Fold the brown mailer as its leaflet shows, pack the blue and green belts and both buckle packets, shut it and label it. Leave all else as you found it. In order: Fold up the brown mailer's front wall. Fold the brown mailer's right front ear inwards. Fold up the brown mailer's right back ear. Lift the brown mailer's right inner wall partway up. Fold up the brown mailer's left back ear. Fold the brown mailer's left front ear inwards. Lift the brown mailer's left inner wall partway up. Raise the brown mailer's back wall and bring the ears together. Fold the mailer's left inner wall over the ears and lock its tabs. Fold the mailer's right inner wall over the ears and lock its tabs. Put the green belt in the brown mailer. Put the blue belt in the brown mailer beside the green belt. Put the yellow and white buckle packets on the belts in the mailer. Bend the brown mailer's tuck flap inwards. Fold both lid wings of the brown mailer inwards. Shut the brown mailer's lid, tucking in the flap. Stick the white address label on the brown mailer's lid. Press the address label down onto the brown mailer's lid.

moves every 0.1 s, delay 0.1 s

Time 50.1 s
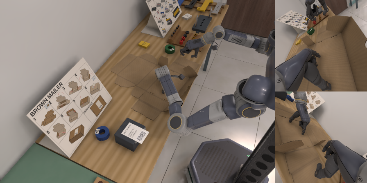C547 R580741551477597506403476508028t516517606i516576607m506544574r490540566l478539559e694718536 L537756506500600502482502402070t515513622i515400625m506457575r490460566l478461560e544715405

R530535502496520496500
R515537503498513496500
R504532503499506497500
R499523503499502498500
R497513503
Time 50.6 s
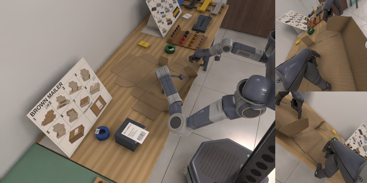C547 R592758552483598506408482535028t516517606i516576607m506544574r490540566l478539559e698727522 L537756506500600502482502402070t515513622i515400625m506457575r490460566l478461560e543716406

R496505503
R494504504
R493504505 Lt499495501
R495503504
R497502503501500500500
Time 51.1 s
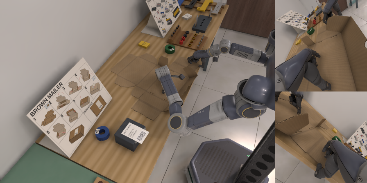C547 R590759553484599506408483535029t517516607i516576607m506544574r490540566l478539559e697727524 L537756506499600502482501402070t514513622i515400625m506457575r490460566l478461560e543716406

R497500502t499501500 Lt500495501
R496497502502500499500
R496493502503500498500t498502499
R496489501503500498500
R495484499504500497500t498503498
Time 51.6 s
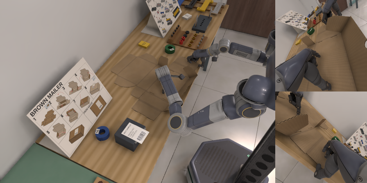C547 R590757554486599509408484535029t517516607i516576607m506544574r490540566l478539559e695726526 L537756506499600502482502402070t515513622i515400625m506457575r490460566l478461560e543716406

R493480497506500496500
R491475495508500495500t498503498
R490472491509499494500t498503498e481488524 Li503508502
R487471487509499494500e474485527
R485471485509500494500t499503498
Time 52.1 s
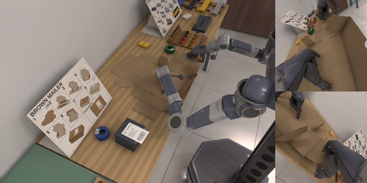C547 R588746552494598520406487533028t516517607i516576607m506544574r490540566l478539559e689723533 L537756506499600502482501402070t515513622i515400625m506457575r490460566l478461560e543716406

R484474482509500493500 Li504509502
R485479482509500494500
R497491489504500498500t500502499
R511505498498499502500 Lt499495501
R517518505491495508500t501499500
